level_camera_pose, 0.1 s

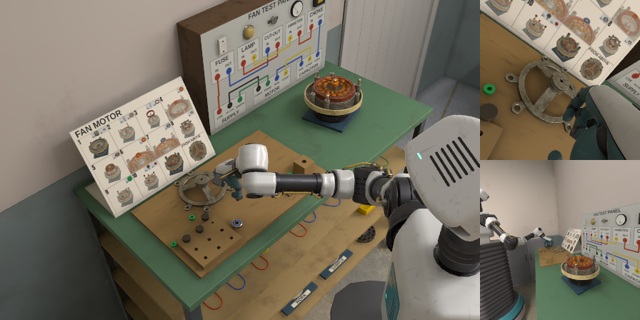R -75 1020 991, 0 100 1, -61 0 79, 25, tips 17 19 106, 16 75 107, 6 44 74, -10 40 67, -21 39 60. Base. Camera 1098, -3 67 74, 100 4 0
R481755498500600501439500579025t500500500i500500500m500500500r500500500l500500500 B500500500

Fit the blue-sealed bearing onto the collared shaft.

R484761487500600501434500575025r500501500
